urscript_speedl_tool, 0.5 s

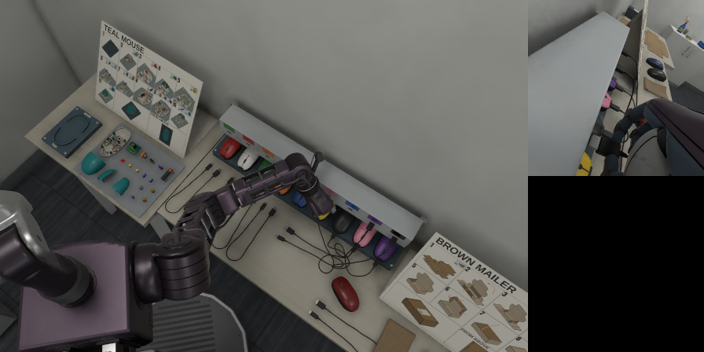R 193 1162 463, 7 99 16, 68 7 -73, 4, tips 15 27 91, 18 50 92, 6 36 54, -8 34 49, -16 30 49. Base. Camera 1293, 2 90 43, 100 -2 0

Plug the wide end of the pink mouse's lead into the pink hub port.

speedl(in_tool([0.011, -0.004, 0.000, 0.01, -0.03, 0.06]), a=5)
rq_move(255)
set_thumb([0.000, 0.000, 0.000])
set_index([0.000, 0.000, 0.000])
set_middle([0.000, 0.000, 0.000])
set_ring([0.000, 0.000, 0.000])
set_little([0.000, 0.000, 0.000])
set_base([0.000, 0.000, 0.000])
